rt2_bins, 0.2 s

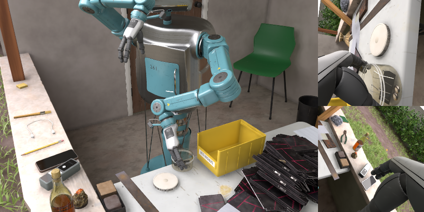R 408 43 419, 0 0 -100, 100 0 0, 96, tips 15 -12 123, 21 106 124, 4 106 125. L 439 292 41, -27 43 -86, -85 -53 1, 96, tips 15 14 122, 21 -105 124, 4 -106 125. Camera 1339 801 816, -73 -50 -46, -56 83 -1

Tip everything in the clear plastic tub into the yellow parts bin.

0 128 128 128 128 128 128 0 128 128 128 128 128 128 128 128 128 128 128 128 128 128 128 0 128 125 129 128 128 128 128 132 129
